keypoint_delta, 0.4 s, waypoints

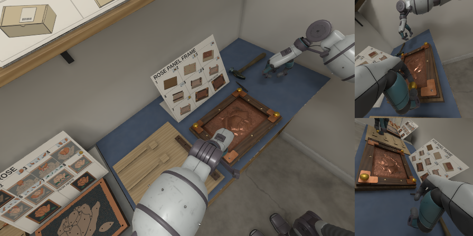R 396 702 643, -1 100 0, -100 -1 1, 11, tips 24 36 133, 26 81 135, 8 54 93. L 80 697 261, 1 100 5, -49 5 -87, 9, tips 24 -38 132, 26 -79 135, 9 -55 79. Base. Camera 1607, -14 84 53, 99 16 0

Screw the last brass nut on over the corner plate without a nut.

R500501500504499500495499500t500500500i500500500m500500500 L527549479507500507501501489t501496498i501504498m500500500 B500500500
